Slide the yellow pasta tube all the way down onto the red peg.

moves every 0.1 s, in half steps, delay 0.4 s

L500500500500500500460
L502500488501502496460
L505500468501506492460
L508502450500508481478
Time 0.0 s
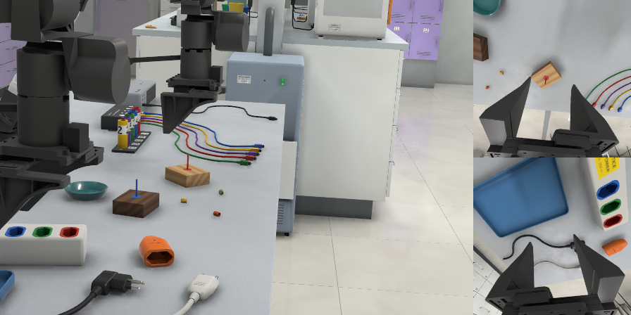C514 R436577471497600501526500597075 L474579615498600500525501597075

L508502437501506468500
L509502429499500457500
L511502423496494447500
L511508423491488443500
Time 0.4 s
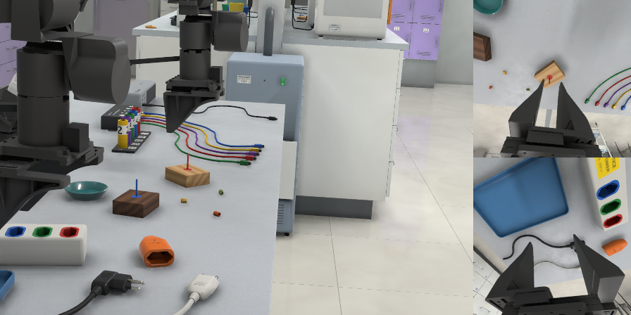C514 R436577471497600501526500597075 L475579610501600500528500596024

L510514425486482446500
L511522428482480451500
L509528427478480456500
L505536434482484466500
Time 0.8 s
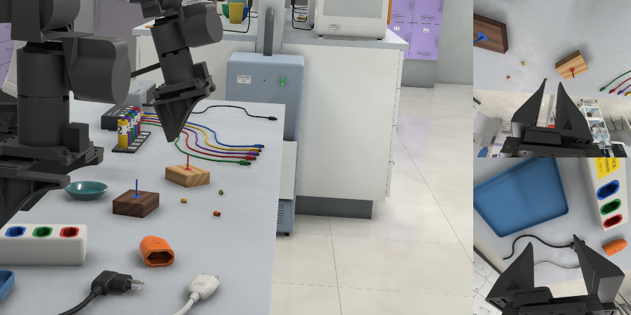C514 R436577471497600501526500597075 L476580596531595499526493596024

L503542444490490481500
L504540459496496492500
L505540474502500501500
L502530490505500504500
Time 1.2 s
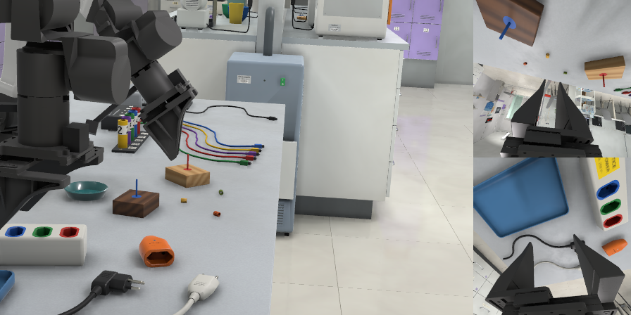C514 R436577471497600501526500597075 L478586581560579493512500599024

L499518496503500503500
hold
hold
L505508504501502503500
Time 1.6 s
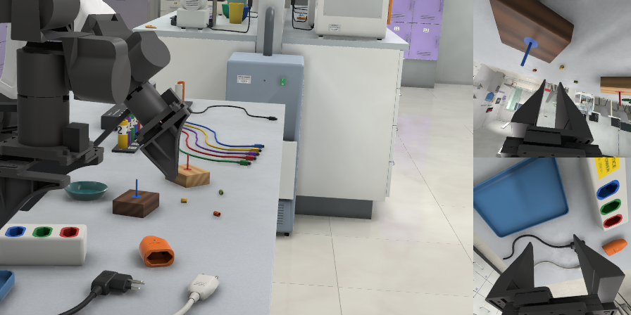C514 R436577471497600501526500597075 L479593574564576493510501600024

L509518512501504504500
L514524514501506504500
L520526516501506504500
L518528515501506503500
L512530513499506502500
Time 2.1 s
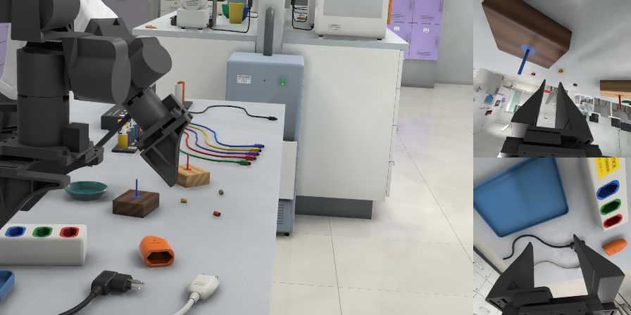C514 R436577471497600501526500597075 L479595574563577494510500599024

L507526509499504502500
L504520506
L501514503
hold
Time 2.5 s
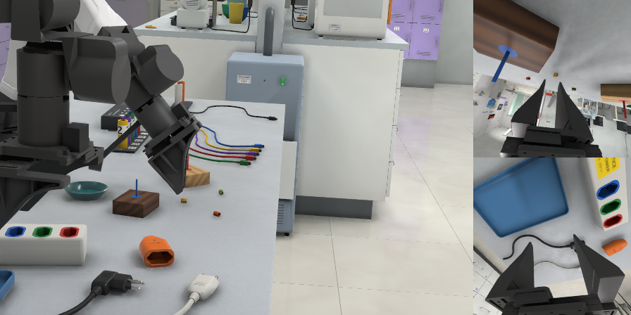C514 R436577471497600501526500597075 L482599577561579491514500599024

L500506500
hold
L500504500499500502497
L501502496500500500496
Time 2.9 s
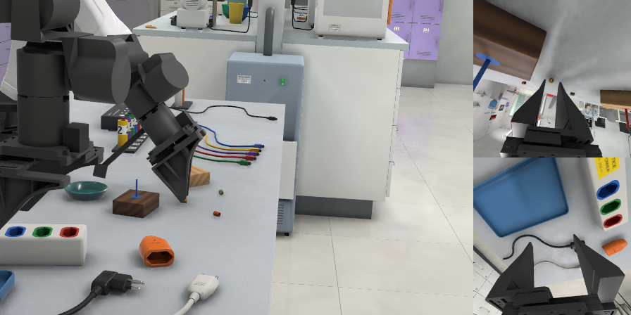C514 R436577471497600501526500597075 L483602578560579490515500599024

L500500494500500500497
L501500496
L501502496500500500497
hold
L501500496500500500497
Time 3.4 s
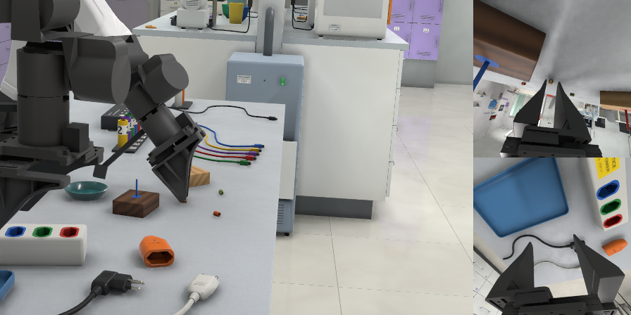C514 R436577471497600501526500597075 L483603578560579490515500599020

hold
L499502497500500500497
L499502497
L498502499502500501497
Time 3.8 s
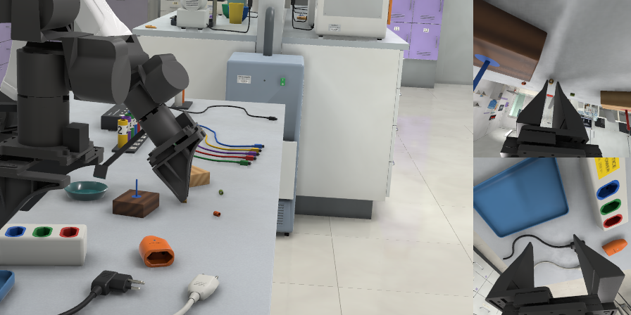C514 R436577471497600501526500597075 L483602578560579490515500599015

hold
L501502498
L501498498500498500500
L500480500497498497500
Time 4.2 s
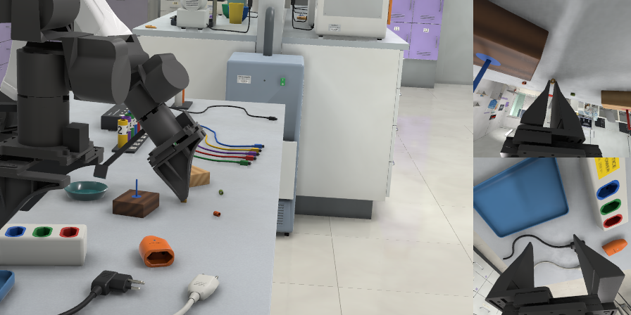C514 R436577471497600501526500597075 L483602577561579490515501599009

L501462509493496495500
L499442521484492498500
L499434538476484508500
L498440552469476521500
L499452557465470532500
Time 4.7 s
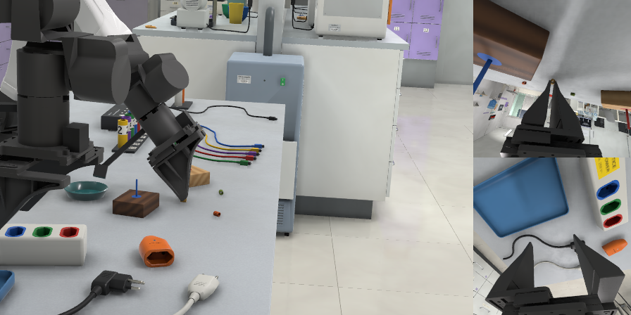C514 R436577471497600501526500597075 L484601578561579491514501599007

L497462554466468536500
L499466551465468538500
L498470546467468539500
L501476545467466539500
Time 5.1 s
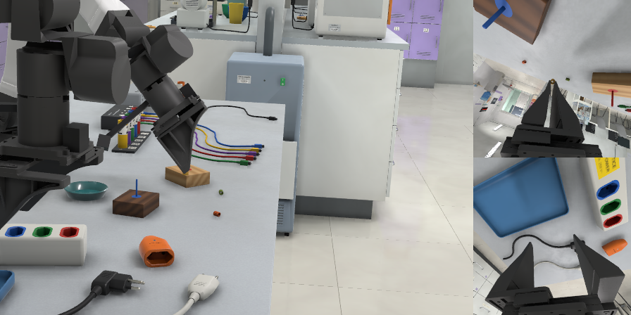C514 R436577471497600501526500597075 L484590584558580485504516599007

L500486542469466540500
L500490542470466542500
L498492540470466542500
L499492538469466540500
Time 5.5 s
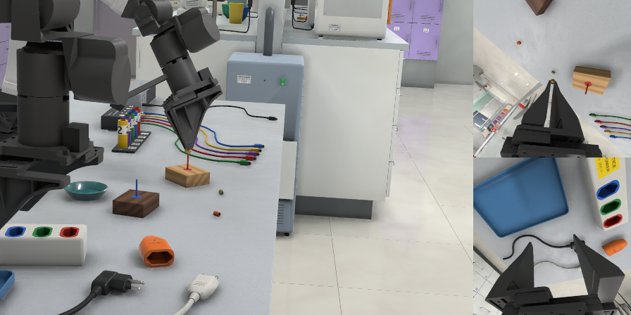C514 R436577471497600501526500597075 L484584594541588476476536590007

L500494536471466540500
L500494534471466540500
L500496534471466540500
L499498533470466542500
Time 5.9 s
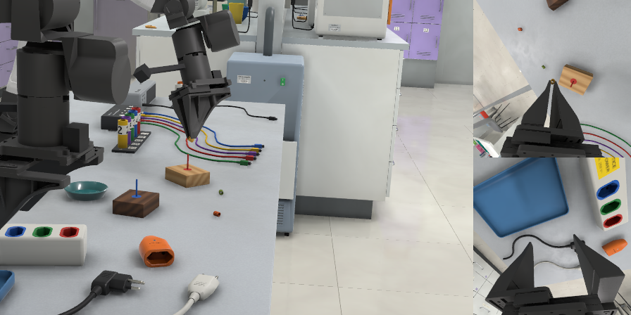C514 R436577471497600501526500597075 L484581603522591465446542573007

L501500532470466542500
L502502530471466540500
L502504530473468539500
L501506528476470538500
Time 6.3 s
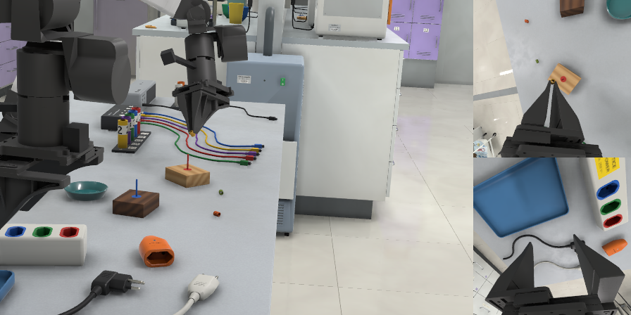C514 R436577471497600501526500597075 L484580610508586450420536549007

L500508523480476533500
L500510519482480527500
L501516515487486519500
L500518511493492514500
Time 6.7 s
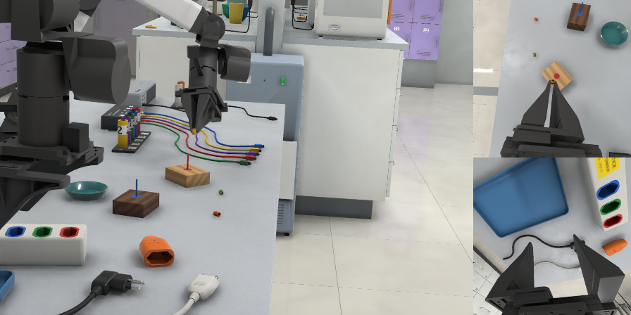C514 R436577471497600501526500597075 L484580616498576435404518523007

L498514506
L499508502498498506500
hold
hold
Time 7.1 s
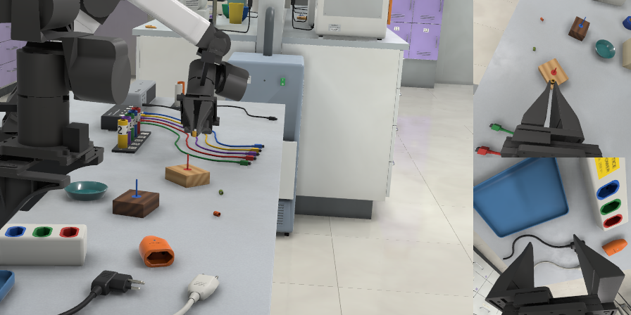C514 R436577471497600501526500597075 L484583620495567426400502508007

L496500482498500499500
L492498463498500495500
L490496458498500493500
L492492463498500493500
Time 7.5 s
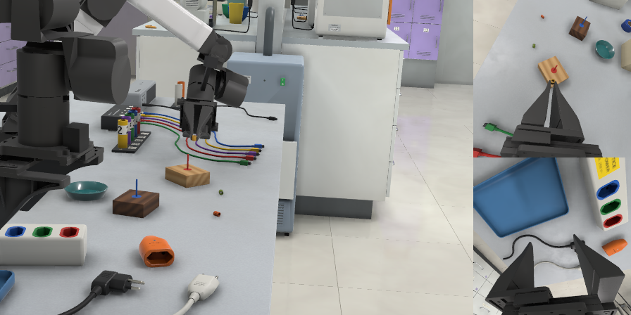C514 R436577471497600501526500597075 L484584621494566425400499507007

L496492471498500493500
L496496475498500495500
L496500482
L497504486
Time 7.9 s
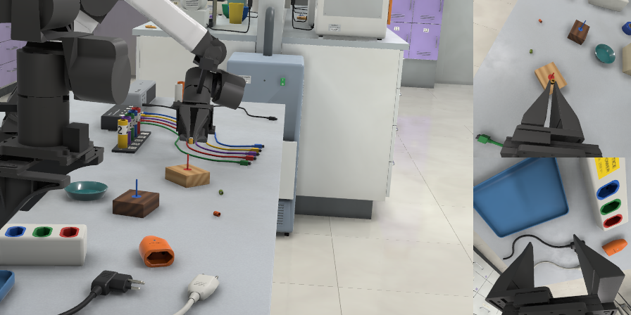C514 R436577471497600501526500597075 L482585614495565424400501508007

L499508491
L498510493
L499506496
hold
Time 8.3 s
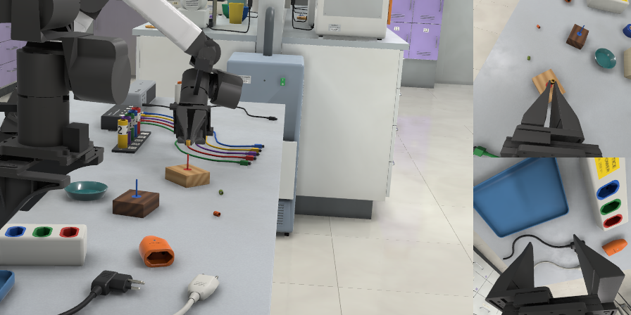C514 R436577471497600501526500597075 L481585610496565424400503508007

hold
L503498497
L508500496497498497500
hold
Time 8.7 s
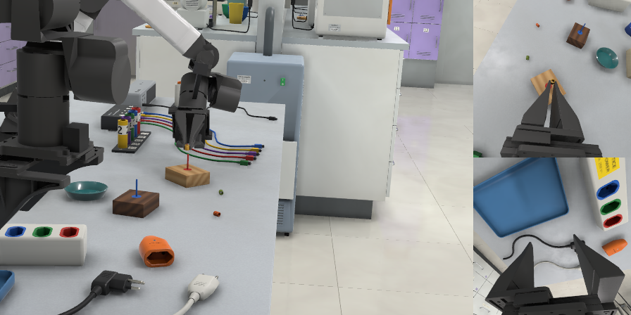C514 R436577471497600501526500597075 L481587609496565424400504508007

L503502497
L501502498
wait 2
L501504498499500502500
L500510500501500503500
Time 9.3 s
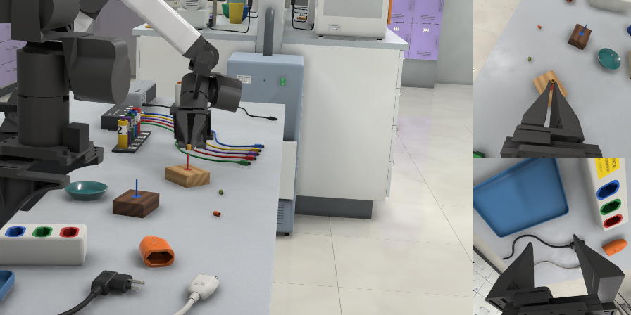C514 R436577471497600501526500597075 L482587609498564423400505507007

L497512501501500503500
L497512501501500503500
L497512497501502504500
L498512499
L500512500501500503500
L500512500
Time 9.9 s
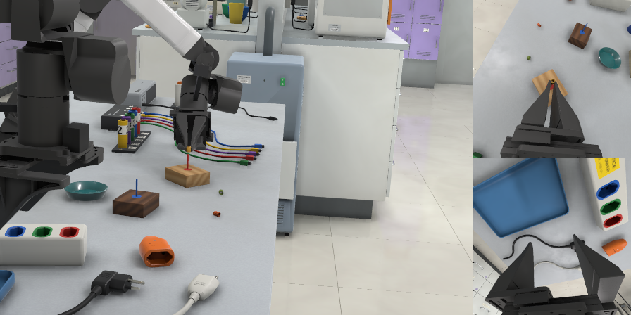C514 R436577471497600501526500597075 L481588609497565424400504507007

L500514500
L498516499502500501500
L498516499
L498516499502500501500
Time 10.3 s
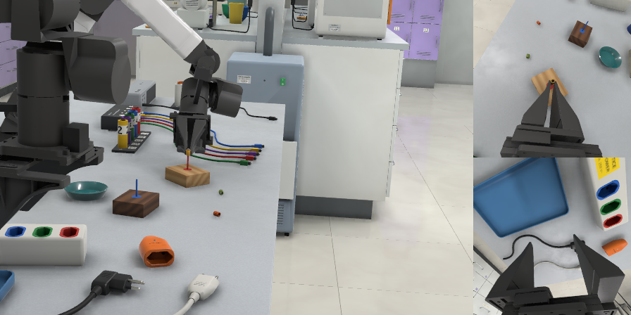C514 R436577471497600501526500597075 L481589609496565424400503507007

L498516499503500499500
L498516499
L498516499
L500514500504500499500
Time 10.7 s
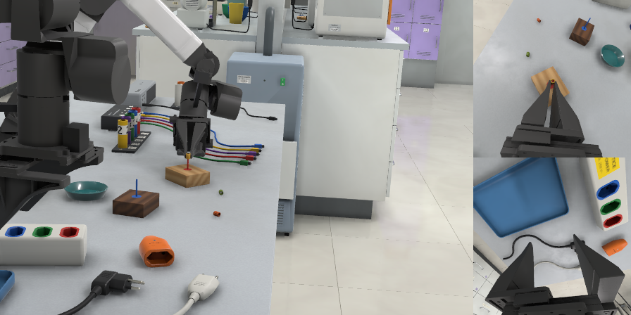C514 R436577471497600501526500597075 L481591609497565424400503507007

L500514500
L498514499
L498512499
hold
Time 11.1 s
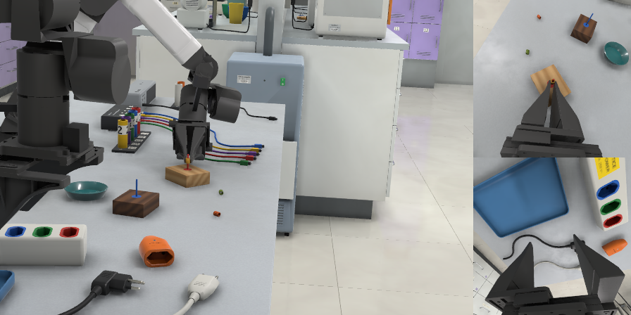C514 R436577471497600501526500597075 L481593609497566425400504507007

hold
L498504499499500502519
L498502499
hold
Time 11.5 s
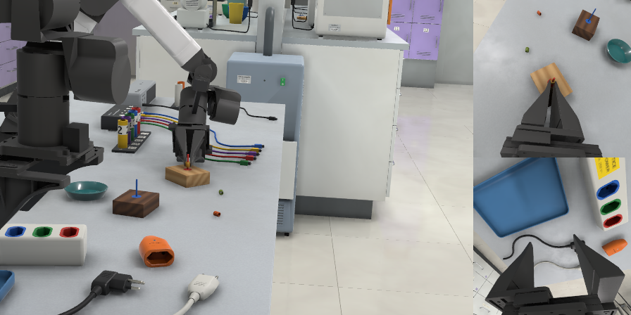C514 R436577471497600501526500597075 L481595609498567426400505507007

L500500500
L501496504501500503500
L500488506501502504500
L501472515
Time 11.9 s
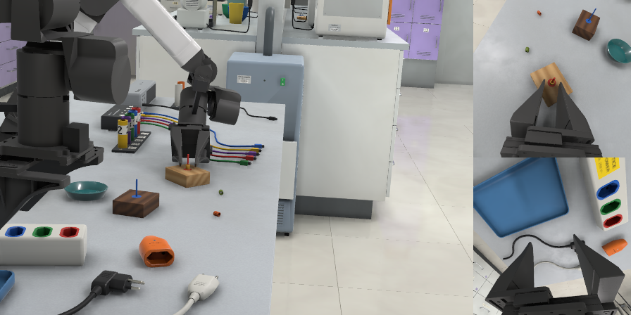C514 R436577471497600501526500597075 L481595609498567425400504507026

L504458525499502502500
L505444534
L504434537
L502436535501500498500
L501444528501498496500
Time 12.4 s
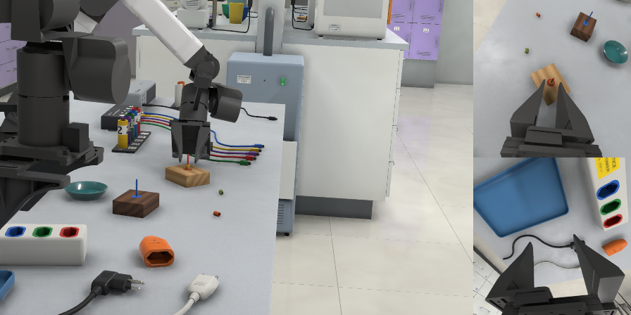C514 R436577471497600501526500597075 L481592611496566425400503508026

L501458522
L501472515501500496500
L501484509
hold
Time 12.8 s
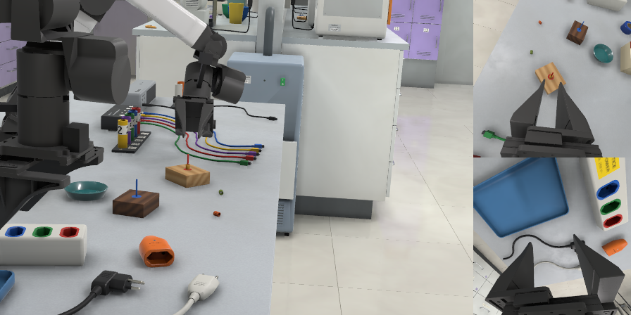C514 R436577471497600501526500597075 L482581617495566425400502508026

L499494502
hold
hold
hold
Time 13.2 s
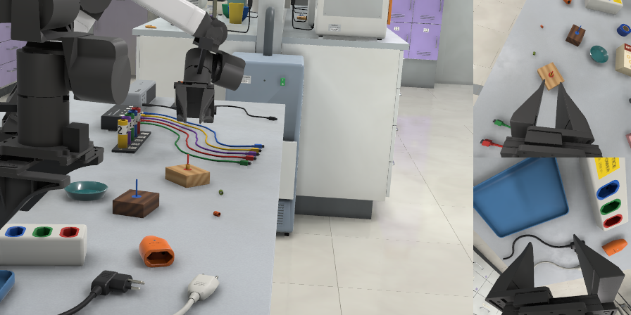C514 R436577471497600501526500597075 L482576620497566425400503507026

hold
hold
hold
hold
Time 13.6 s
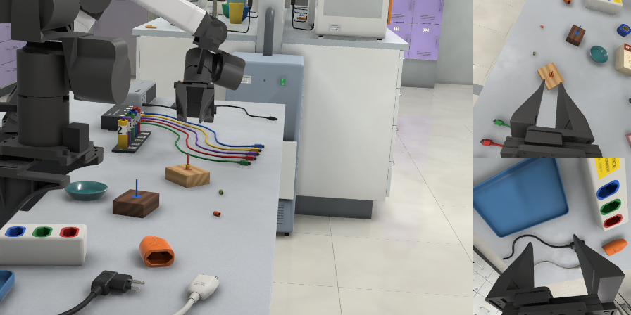C514 R436577471497600501526500597075 L482576620497566425400503507026

hold
hold
hold
hold
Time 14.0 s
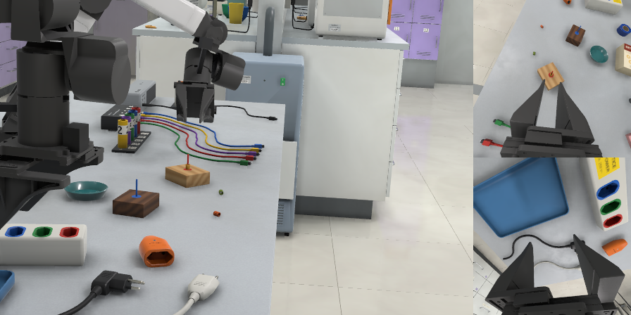C514 R436577471497600501526500597075 L482576620497566425400503507026

done
